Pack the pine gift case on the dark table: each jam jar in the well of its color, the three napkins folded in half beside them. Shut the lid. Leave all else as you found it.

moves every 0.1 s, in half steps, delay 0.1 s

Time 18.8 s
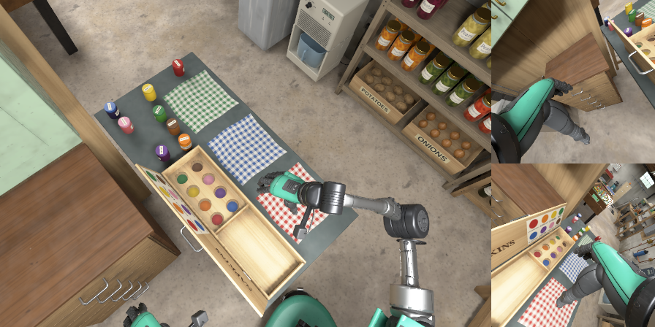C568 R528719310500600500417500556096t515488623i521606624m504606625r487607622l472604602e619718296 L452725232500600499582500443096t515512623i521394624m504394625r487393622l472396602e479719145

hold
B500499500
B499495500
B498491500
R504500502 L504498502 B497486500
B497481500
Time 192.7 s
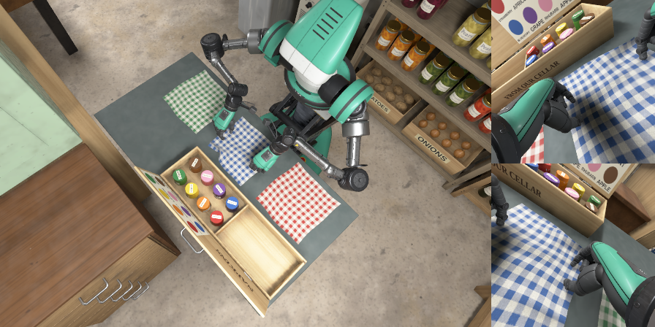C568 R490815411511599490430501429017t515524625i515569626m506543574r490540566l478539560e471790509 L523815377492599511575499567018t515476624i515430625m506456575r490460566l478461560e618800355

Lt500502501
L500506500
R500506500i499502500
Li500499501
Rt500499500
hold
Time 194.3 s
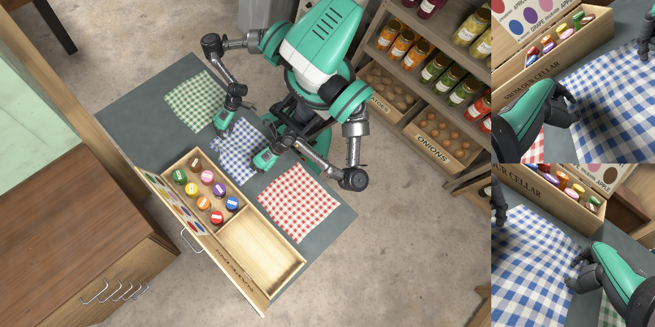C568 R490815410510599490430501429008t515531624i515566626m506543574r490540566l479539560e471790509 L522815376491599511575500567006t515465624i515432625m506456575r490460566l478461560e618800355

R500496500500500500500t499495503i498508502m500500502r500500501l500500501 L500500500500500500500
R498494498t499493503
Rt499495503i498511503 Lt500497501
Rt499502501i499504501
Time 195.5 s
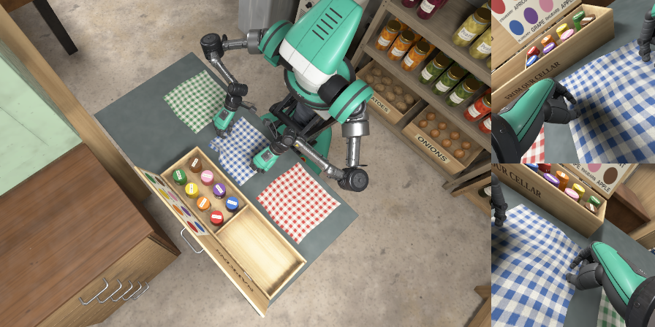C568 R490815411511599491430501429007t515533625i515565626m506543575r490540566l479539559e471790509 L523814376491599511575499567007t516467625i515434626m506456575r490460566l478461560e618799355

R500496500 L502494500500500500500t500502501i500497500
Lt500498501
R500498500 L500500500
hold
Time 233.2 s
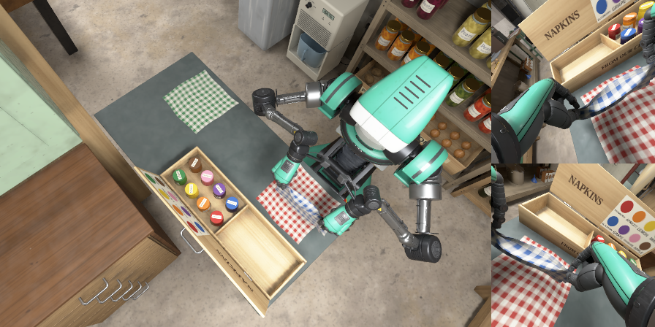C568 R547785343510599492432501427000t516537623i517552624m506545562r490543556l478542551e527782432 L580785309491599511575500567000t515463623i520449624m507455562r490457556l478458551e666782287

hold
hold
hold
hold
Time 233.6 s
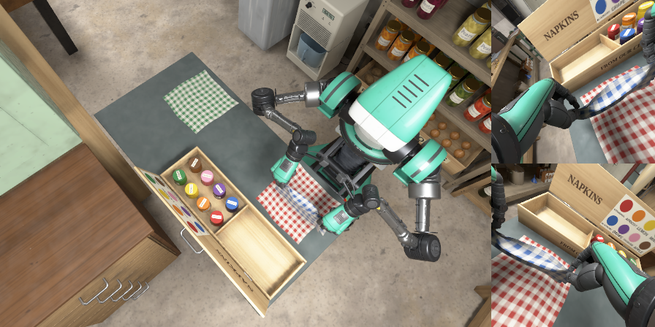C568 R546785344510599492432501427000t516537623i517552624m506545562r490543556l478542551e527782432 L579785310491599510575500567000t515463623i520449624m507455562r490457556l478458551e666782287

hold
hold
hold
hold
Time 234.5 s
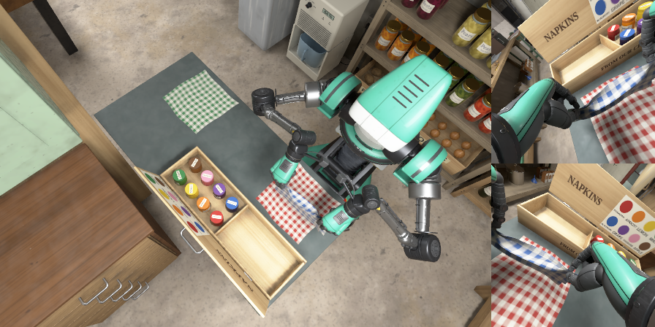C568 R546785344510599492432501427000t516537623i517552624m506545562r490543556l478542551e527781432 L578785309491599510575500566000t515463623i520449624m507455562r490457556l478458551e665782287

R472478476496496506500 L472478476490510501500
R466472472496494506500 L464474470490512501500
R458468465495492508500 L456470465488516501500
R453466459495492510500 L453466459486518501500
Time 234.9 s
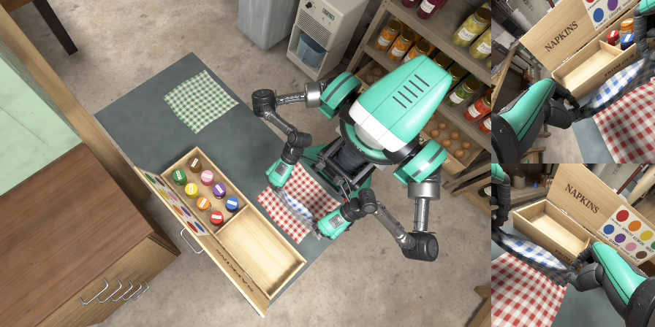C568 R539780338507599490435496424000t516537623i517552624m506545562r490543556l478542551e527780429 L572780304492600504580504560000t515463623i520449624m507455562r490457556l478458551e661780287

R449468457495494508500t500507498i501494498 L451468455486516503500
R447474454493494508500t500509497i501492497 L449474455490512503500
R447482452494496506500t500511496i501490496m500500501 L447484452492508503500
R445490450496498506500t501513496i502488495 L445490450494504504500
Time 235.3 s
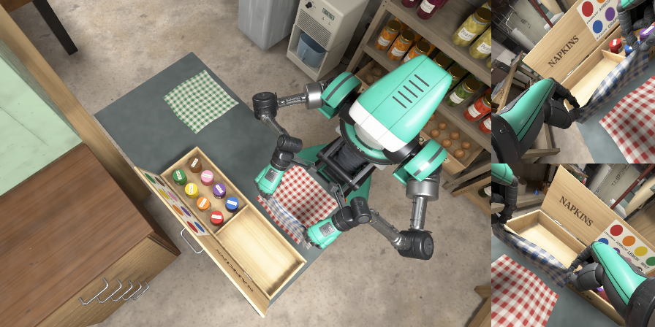C568 R530774330502599488439492421000t516537623i517552624m506545562r490543556l478542551e528776423 L563775295491600497586509550000t515463623i520449624m507455562r490457556l478458551e655776288

R445500450496500504500t501515495i503486494 L445498448496502506500
R445506450496500504500t501517494i503484493e508490472 L445504448e473490510
R445514450e508490472 L445516450498500504500e473492510
R449522451 L447522450
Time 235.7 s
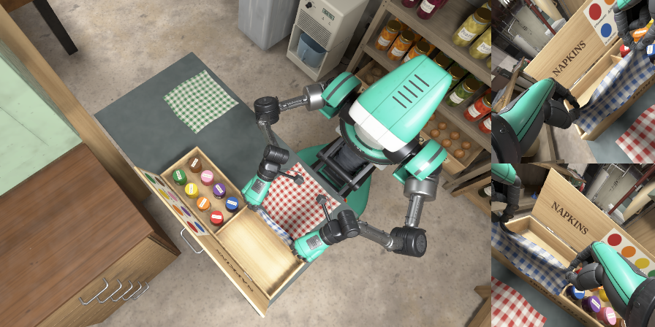C568 R517774318500599485441487420000t517538624i519552624m506545563r490543556l478542551e529774417 L550773283489599494587512547000t515463623i520449624m507455562r490457556l478458551e648773291

R451532453 L451532453
R451536455i502483493 L451536455
R453538457t501517493 L453540455
R455538459 L455538457
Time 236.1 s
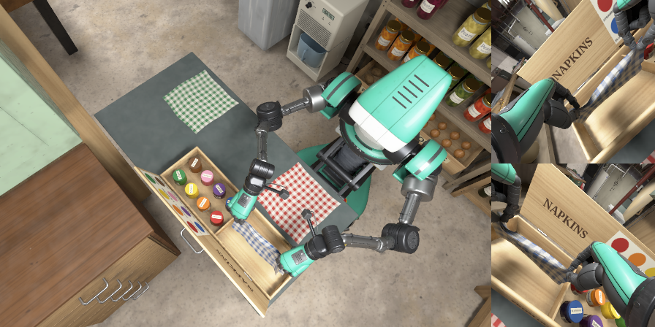C568 R506779307499599484441487420000t516538624i518552624m506545563r490543556l478542551e532774409 L539779273489599494587513547000t515463623i520449624m507455562r490457556l478458551e641773294

R460534461t501518493i501483492 L460534461
R466530468 L466528468
R474522474 L472522474
R479518481t502519493 L479516481
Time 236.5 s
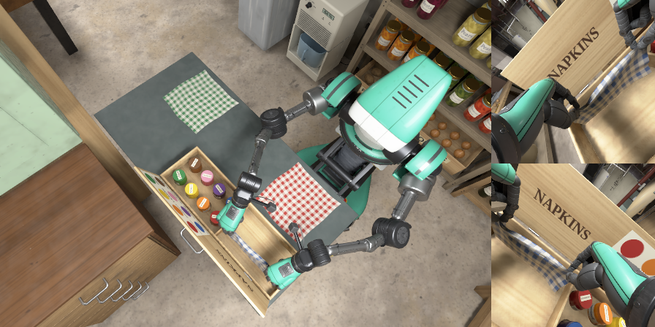C568 R498786300500599484441487420000t515538624i517551625m506545563r490543556l478542551e536773401 L531786265489599494587513547000t515463623i520449624m507455562r490457556l478458551e634772298

R487510487 L487510487
R491506491t501513496i502488495 L492506493
Rt501508498i501493498m500500499 L496502496
hold
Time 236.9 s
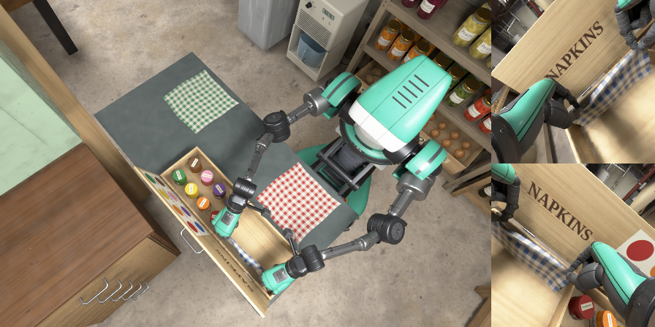C568 R494790296499599484441487420000t515538624i517552625m506545563r490543556l478542551e539772397 L527790261488599494587513547000t515463623i520449624m507455562r490457556l478458551e630771301

hold
Rt501509497i501492497
hold
hold
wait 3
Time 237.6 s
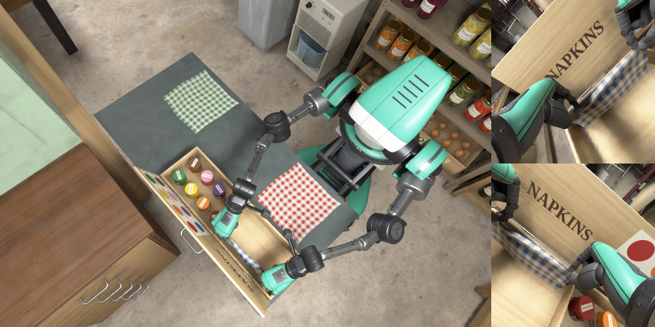C568 R493790296499599484441486420000t515537624i517552625m507545562r490543556l478542551e539772397 L526790261488599493587514547000t515463623i520449624m507455562r490457556l478458551e630771301

R500496500
R500494498 L498494500
R498490498 L498490498
R498488498 L498486498
R498488498 L498488498
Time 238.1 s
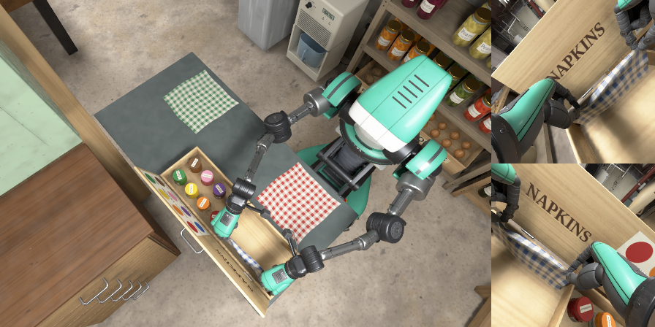C568 R493789295499599484441486420000t515537624i517552625m507545562r490543556l478542551e539771397 L526789261488599493587514547000t515463623i520449624m507455562r490457556l478458551e629770302

R500488498500500502500 L498488498
R498488498 L498488498500498502500
R500494500500500500500 L500494500500498500500
R504500502502500498500 L502502504500500498500
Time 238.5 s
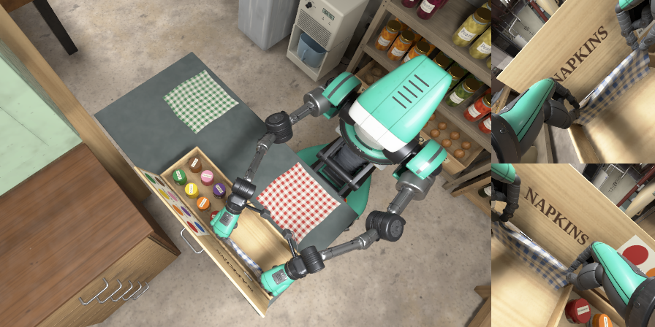C568 R493787295498599484441486420000t515537624i517552625m507545562r490543556l478542551e540769395 L526787260488599493587514547000t515463623i520449624m507455562r490457556l478458551e628768303

R504506504 L506508506
R504506504502500498500 L508508507502500496500
R506508506 L508506505
R508504507502500498500 L506502506
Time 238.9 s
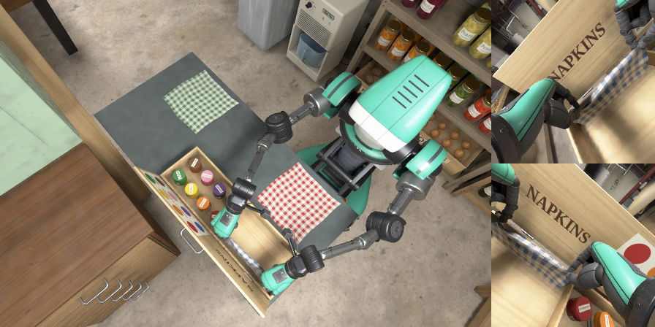C568 R493788295500599485441488420000t515537624i517552625m507545562r490543556l478542551e540770395 L527788261490599494587512548000t515463623i520449624m507455562r490457556l478458551e628769302

R509502509 L507504509500500498500
R512500507502500498500 L509502509502500498500
R509504509 L509502509502500498500
R507504509502500498500 L510502507
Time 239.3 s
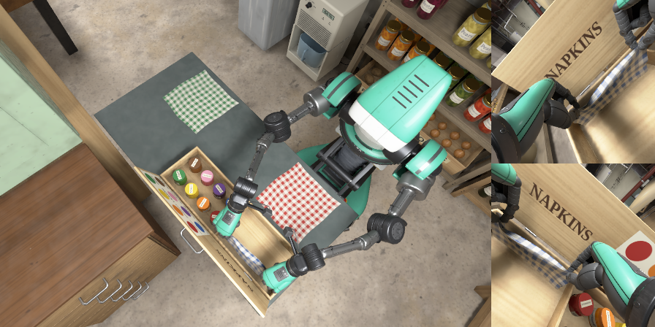C568 R495788297501599486441490420000t515537624i517552625m507545562r490543556l478542551e539771397 L528789263491599495587510548000t515463623i520449624m507455562r490457556l478458551e630771301

R507504509 L510504507500500498500
R508500507502500498500 L509504509502500498500
R508502507 L507502509502500498500
R508502507 L507502509
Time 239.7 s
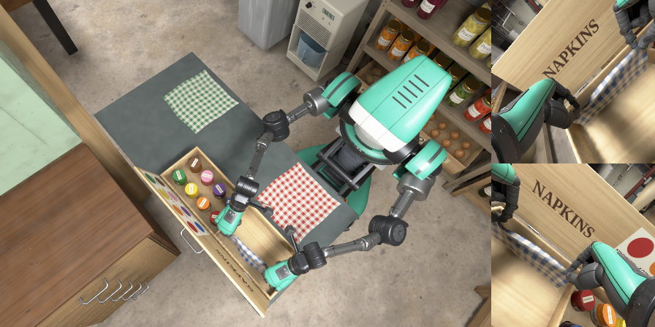C568 R497789298502599488441491420000t515537624i517552625m507545562r490543556l478542551e538772399 L530790264492600496587509548000t515463623i520449624m507455562r490457556l478458551e632772300

R507504509502500500500 L508504507500500498500
R507504509502500498500 L508506507500500496500
R510504507502500498500 L508504507502500496500
R510504507502500498500 L507504509
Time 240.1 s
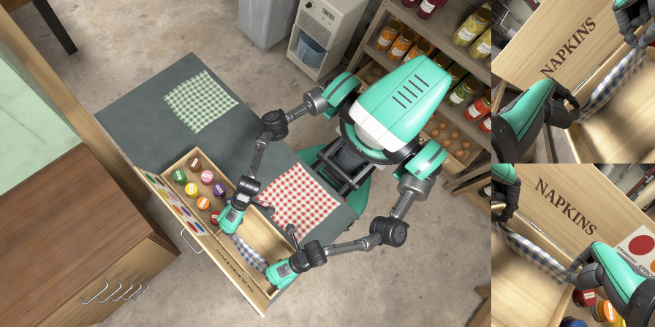C568 R498790300502599489440493420000t515537624i517552625m507545562r490543556l478542551e537774400 L532791266494600496587507548000t515463623i520449624m507455562r490457556l478458551e633773299

R507504509 L507504509
R507504509502500498500 L508504507500500498500e510500495
R508506507 L508504507
R508506507 L508504507502500498500
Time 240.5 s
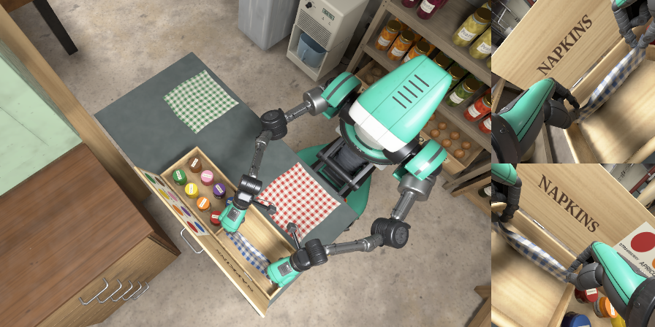C568 R500791302503599490440494420000t515537624i517552625m507545562r490543556l478542551e536775402 L533792267495600497588506548000t515463623i520449624m507455562r490457556l478458551e634774298

R508506507502500498500 L508508507
R506506506 L508506507
R508506507e493500510 L508506507500500498500
R508506507502500500500 L507506509
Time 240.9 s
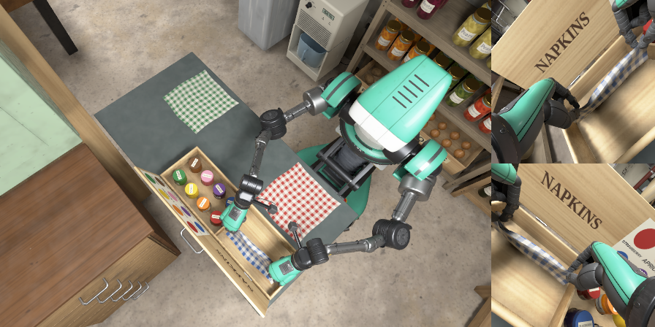C568 R502793303504600491440496420000t515537624i517552625m507545562r490543556l478542551e536776403 L535793268496600498588505548000t515463623i520449624m507455562r490457556l478458551e636775297

R506504506502500498500 L508506507502500498500
R508506507 L508506507502500498500
R508506507 L506506506
R506506506502500498500 L506506506500500496500
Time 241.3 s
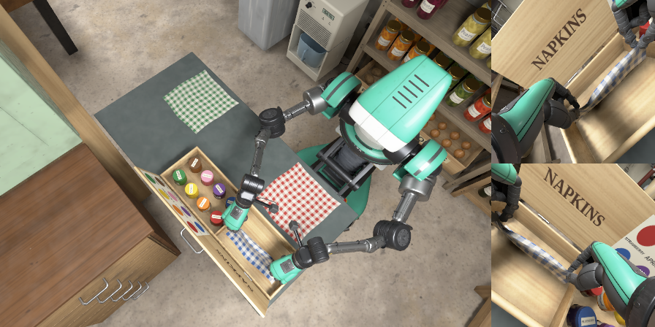C568 R503794304505600492440497420000t515537624i517552625m507545562r490543556l478542551e535777405 L536795270497600499588503548000t515463623i520449624m507455562r490457556l478458551e637776296

R506506506 L506506506
R508506507502500498500 L506506506
R508508507 L508506507502500498500
R508506507502500498500 L508506507
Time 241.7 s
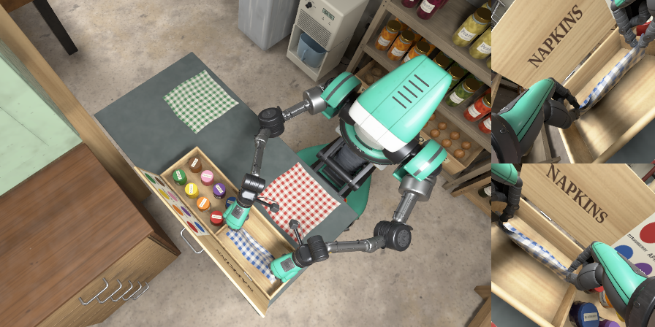C568 R504796306506600494440499420000t515537624i517552625m507545562r490543556l478542551e534778406 L537796271499600499588502548000t515463623i520449624m507455562r490457556l478458551e638777296

R506506506 L508506507502500498500
R506506504502500498500 L506508504
R506508504 L506508504500500498500
R506508504502500498500 L506508504500500496500
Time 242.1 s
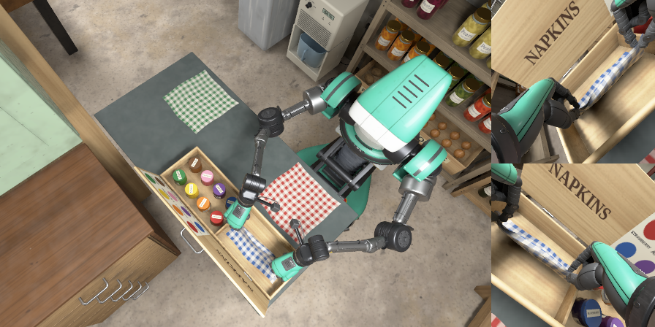C568 R506798307507600495440500420000t515537624i517552625m507545562r490543556l478542551e534779407 L539798272500600500588500548000t515463623i520449624m507455562r490457556l478458551e639779295

R506510506 L506508506
R506510506502500498500 L504508506502500498500
R504508504504500498500 L504508504502500498500
R504508504 L506508504502500498500
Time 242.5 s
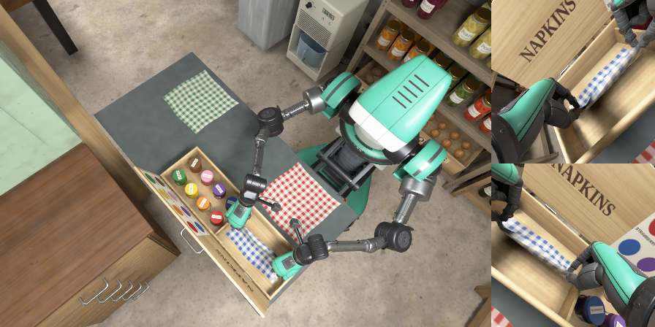C568 R507800308508600496440502420000t515537624i517552625m507545562r490543556l478542551e534780407 L540800273502600501588498548000t515463623i520449624m507455562r490457556l478458551e639780295

R506508504502500498500 L506510504502502496500
R506510504502500498500 L506510504
R504508504502500498500 L504508506500500498500
R504508504 L504508504500498498500
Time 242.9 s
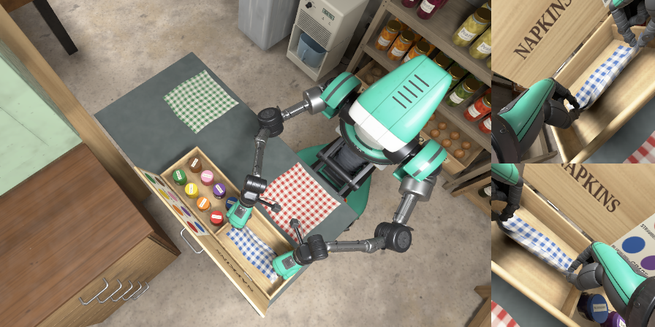C568 R508802309510600499440505420000t515537624i517552625m507545562r490543556l478542551e534781408 L541802274504600502588495548000t515463623i520449624m507455562r490457556l478458551e640780295

R506508504502500498500 L504508504502500496500
R506510504 L506510504
R506510504502500498500 L506510504
R504510504504500498500 L504508504500500498500
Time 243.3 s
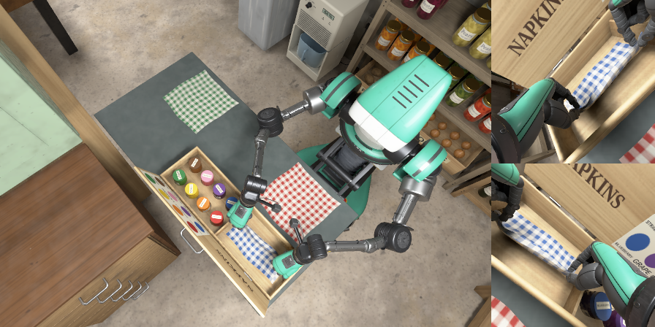C568 R509804310511599500440506420000t515537624i517552625m507545562r490543556l478542551e534782408 L541804275506600503588493548000t515463623i520449624m507455562r490457556l478458551e640781295

R504508504 L504508504502500496500
R504510502502500498500 L504510502
R504510504502500498500 L504510502
R504510502502500498500 L504510502500500498500
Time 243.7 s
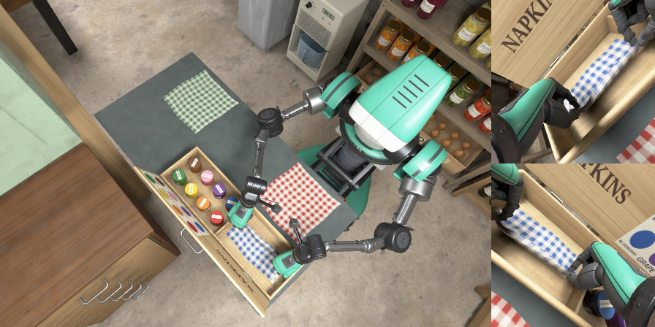C568 R509807311512599502440509420000t515537624i517552625m507545562r490543556l478542551e534783408 L542807276508600504588491547000t515463623i520449624m507455562r490457556l478458551e640782295

R504508502502500498500 L504510504502500496500
R504510502 L502510504
R504510504502500498500 L502510502500500498500
R502510504502500498500 L504510502500500498500
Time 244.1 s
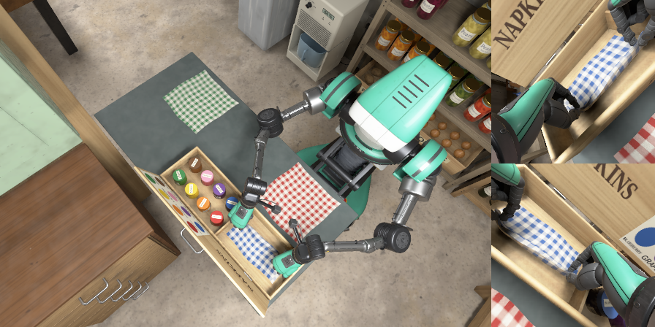C568 R510809311513599503440511420000t515537624i517552625m507545562r490543556l478542551e534784408 L543809277509599505587489547000t515462623i520449624m507455562r490457556l478458551e640783295

R502510502502500498500 L504510502
R504510502502500498500 L504510502502500498500
R504510502 L502510502502500496500
R502510502502500498500 L502508502
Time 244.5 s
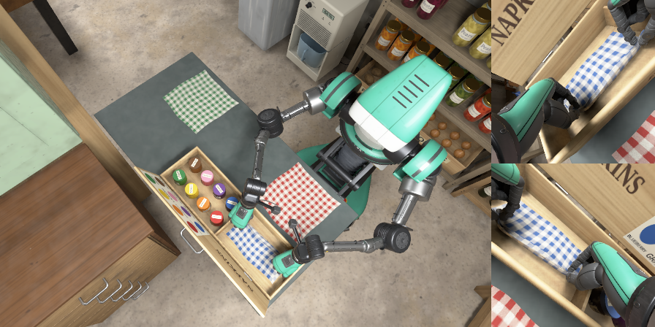C568 R511811312514599505441513421000t515537624i517552625m507545562r490543556l478542551e534784408 L544811277511599506587487547000t515462623i520449624m507455562r490457556l478458551e641784295

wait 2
Rt501511497i501491497 L500500500
hold
Ri502490496
R500500500t502513496i502488496m500500501
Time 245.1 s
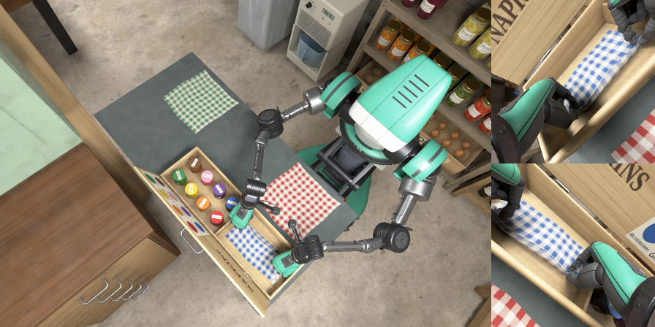C568 R511812312515599506441514421000t515537625i517552625m507545562r490543556l478542551e534785408 L544812277512599507587487547000t515462623i520449624m507455562r490457556l478458551e640784296

Rt502515495i503487495
hold
Rt502516494i502486494
Rt501517494
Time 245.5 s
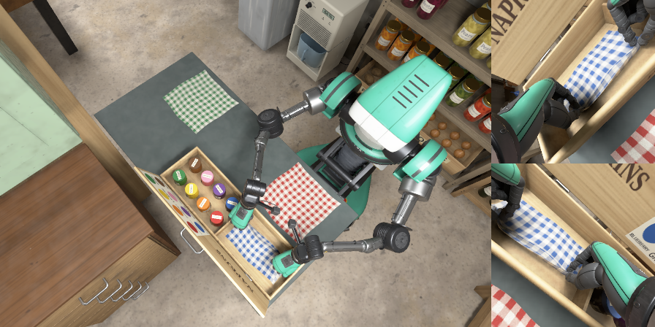C568 R511812312515599506441514421000t516537625i520551626m507545563r490543556l478542551e534785408 L544812277512599507587486547000t515462623i520449624m507455562r490457556l478458551e640784296

Ri500485493
hold
Rt503517494i503484493
hold
Rt503517494i503483493
Rt502516494i502484494r499500500 Lt502486495m500500501
R502500498t502508497i501494497m500499504r499499502l500499501 Lt501493498i498506497m500501504r500501503l501501503
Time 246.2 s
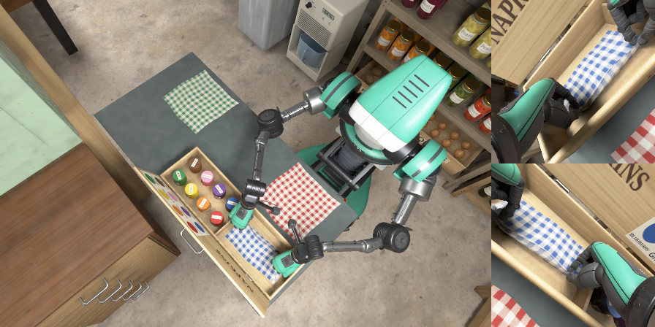C568 R511812312515599506441514421000t514538624i517552625m507545563r490543556l478542551e534785408 L544812277512599507587487547000t515462623i520449624m507455562r490457556l478458551e640784296

Rt501497499i499507499m500500507r500498507l500499504 Lt501503501i497494501m500501509r500502508
Rt501492500i498513500m500499510r500498506l501498505 Lt501508502i497487502m500500508r500502506l501502507
Rt501490500i498514500 Lt502510502i496485502m500500506l500501504
Rt500492501i499510501m500499504r500500502l500499503 Lt500507501i497489501m500500504r500500502
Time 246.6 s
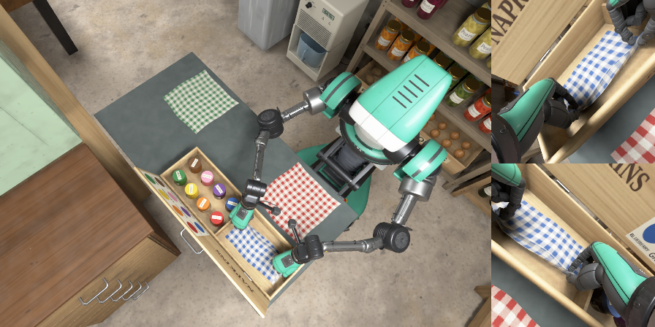C568 R511812312515599506441514421000t515537624i516554625m507544568r490541560l478541553e534785408 L544812277512599507587487547000t514463623i518447624m507457568r490459561l479459554e640784296

Rt500497500i500503500m500500502r500500502l500499504 Li498496500r500500502l500500502
R500500500r500500502l500499505 L500498500
R502498500t500501500r500500502l501500505 L500494502i500501500r500500502
R504492502r500500502l501500505 L502488502r500500502l500500501
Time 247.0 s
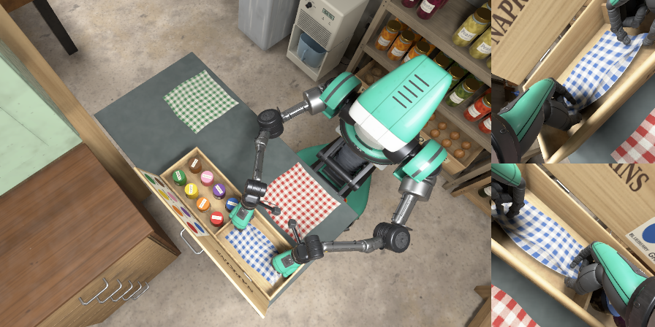C568 R511812312515599506441513421011t515528624i515565625m507543574r490541564l478539559e534785408 L544812277512599507587487547011t515471624i515434626m507456574r490459564l479460558e640784296

R506484506l501501503 L506482506
R507474509l501500501 L509476509e506486494
R509468509l500501498 L511470509
R511464509 L511466509
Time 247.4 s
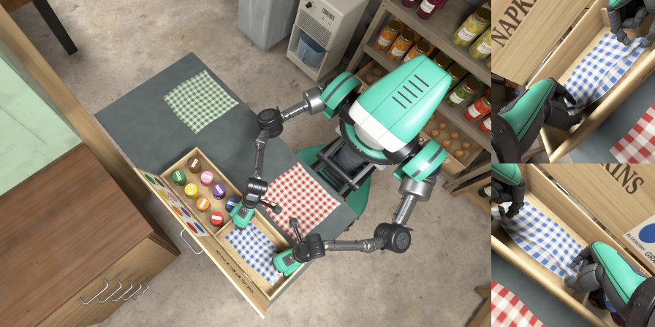C568 R512810312515599506441514421010t515529624i515565625m507544574r490541566l479539563e534784409 L544810278512599507587487547011t515472624i515435626m507456574r490460566l479460559e641783295

R509462509l500500498 L509462509
R508454507 L505454508
R508450507l500500499 L506450506
R508452505l500500499 L506452506
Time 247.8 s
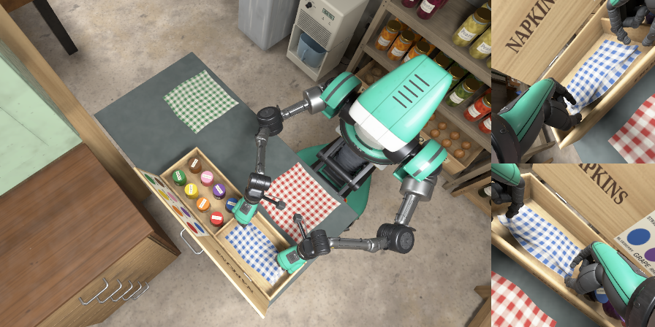C568 R514801314515599506441514421010t515529624i515565625m507544574r490541566l479539560e533781409 L547801280512599506587487547011t515472624i515435626m507456574r490459566l478460559e641780294

R504462504e498476498 L506462504
R502480502 L502480502
hold
hold
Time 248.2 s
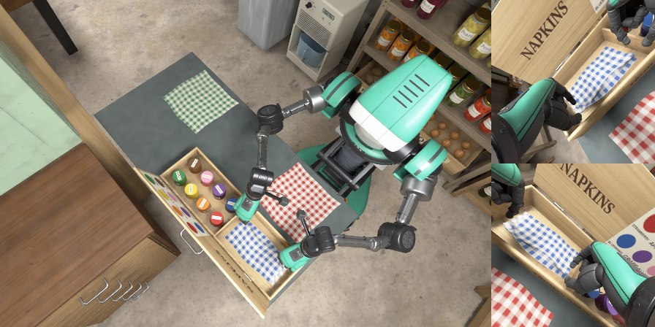C568 R515793315515599506441513421010t515529624i515565625m507544574r490541566l479539560e533776408 L547793281512599507587487547011t515471624i515435626m507456574r490459566l478460559e640776294

hold
R506496506t500495500i500505500 L506496504t500503500i500496500
R511492513t500489500i500511500 L513492511t500509500i500491500
R519488523t500485500i499515500 L521486521t500514500i500486500
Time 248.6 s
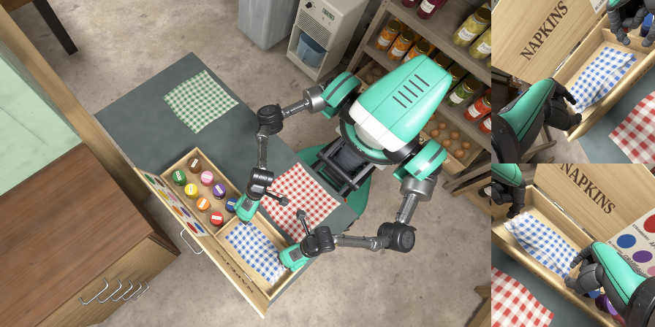C568 R515793315515599506441514421011t515528624i515565625m507544574r490541566l479539560e533777409 L548793281512599507587487547011t515472624i515435626m507456574r490459566l478460559e641776294

R526484532 L528484530t500512500i500488500
R537486543498502500500i500506500 L537486541500498502500t500508500
R545492551496504502500 L547492549502494504500e537512482
R552502562496506502500 L552502558502492506500e545518483
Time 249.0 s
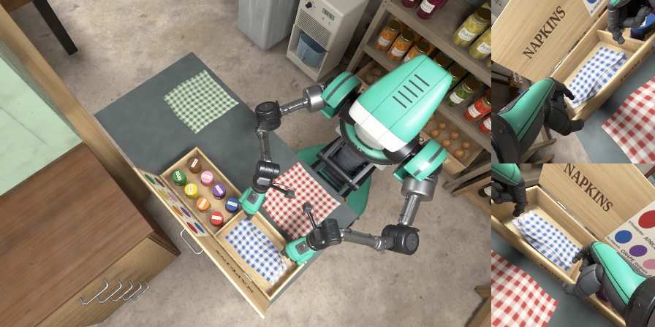C568 R521790322515599505440513421032t515514624i515580625m507544575r490541566l479539560e531778414 L553790287511599506587488548032t515485625i515421626m507456574r490459566l478460559e645778292

R556512566496506502500 L556510562503490508500e549526485
R558514568494508502500 L558514564503488508500e549528487
R560518568494510502500e494520566 L558520566503488508500e547528491
R558518566492510501500e498516566 L558520566503488510500e547526493
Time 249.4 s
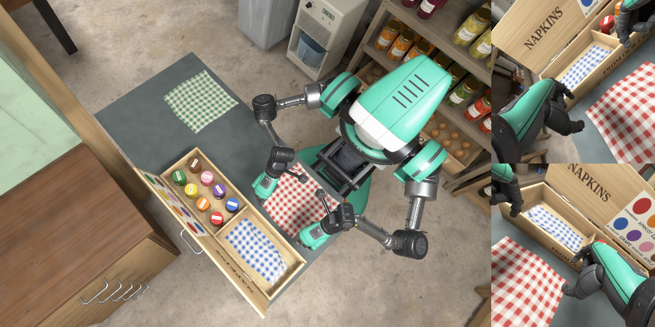C568 R532792335513599500436508424033t515513624i515580625m507544575r490541566l479539560e528784427 L565792300504600508584492554034t515487625i515420626m507456574r490459566l478460559e655783289

R558520566492508501500e500514564 L558520564505488510500
R558526566494508502500 L558526562505488510500
R552534560496508502500 L552532558503488508500
R537546543496506500500 L535544542502492506500
